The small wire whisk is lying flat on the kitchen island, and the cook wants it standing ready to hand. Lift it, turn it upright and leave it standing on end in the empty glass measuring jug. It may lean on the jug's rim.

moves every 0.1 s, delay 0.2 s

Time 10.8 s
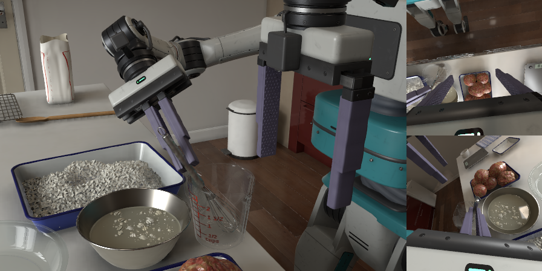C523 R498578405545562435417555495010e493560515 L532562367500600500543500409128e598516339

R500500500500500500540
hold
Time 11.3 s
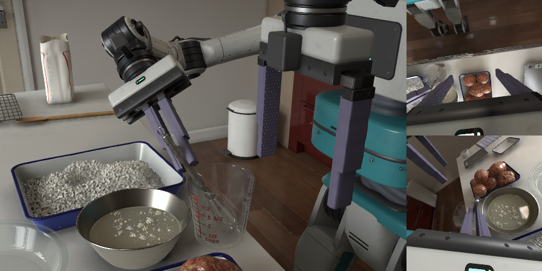C523 R498578405545562435417555495013e493560516 L532562367500600500543500409128e598516339

hold
R500499501
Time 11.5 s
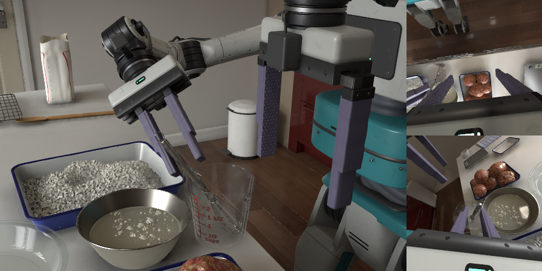C523 R498578405545562435417555495050e493560516 L532562367500600500543500409128e598516339

R496494506
R492487512
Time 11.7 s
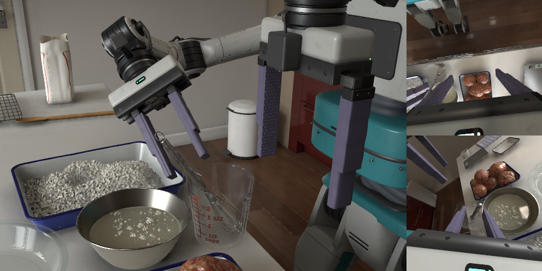C523 R498577405545562435417555495050e493560516 L532562367500600500543500409128e598516339

R488479518
R485472522
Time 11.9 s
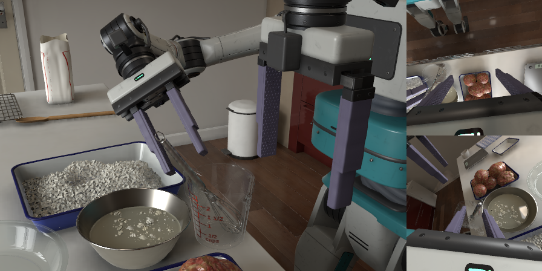C523 R496575408545562435417555495050e493558517 L532562367500600500543500409128e598516339

R484466524
R484461524
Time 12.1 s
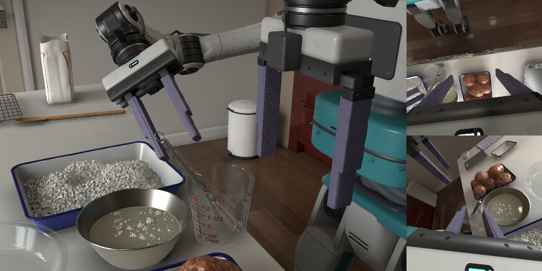C523 R493569413545562435417555495050e492555520 L532562367500600500543500409128e598516339

R487461520
R490464514
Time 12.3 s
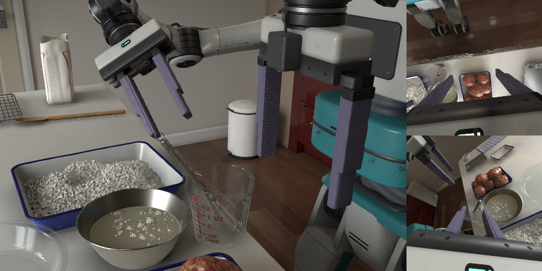C523 R489560418544562435417555495050e491551522 L532562367500600500543500409128e598516339

R494473509
R497481505
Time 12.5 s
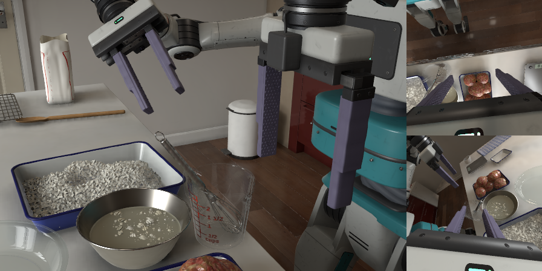C523 R487552422544562435417555495050e491546522 L532562367500600500543500410128e598516339

R498490502
hold
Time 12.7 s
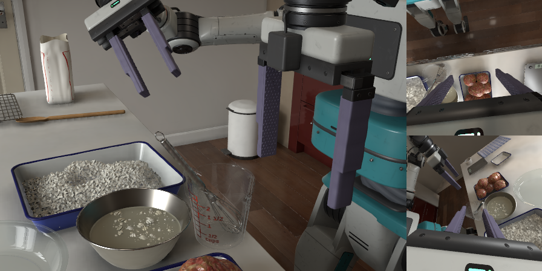C523 R486547423545562435417555495050e490544521 L532562367500600500543500410128e598516339

hold
hold
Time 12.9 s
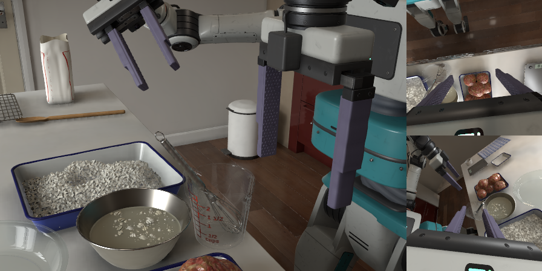C523 R486546423545562435417555495050e490543521 L532562367500600500543500409128e598516339

hold
hold
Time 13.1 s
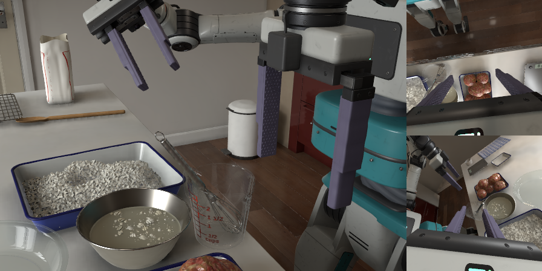C523 R486546423545562435417555495050e490543521 L532562367500600500543500409128e598516339

hold
hold
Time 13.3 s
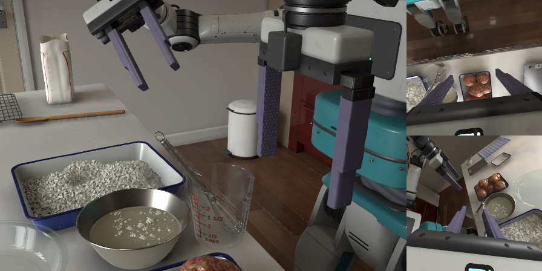C523 R486547423545562435417555495050e490543521 L532562367500600500543500409128e598516339

hold
hold
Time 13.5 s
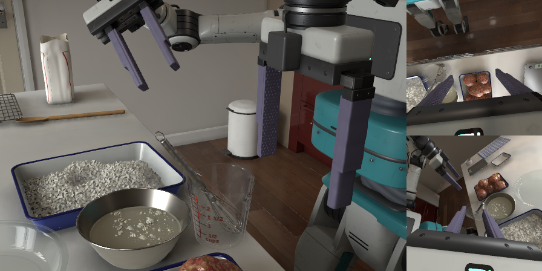C523 R486547423545562435417555495050e490543521 L532562367500600500543500409128e598516339

done
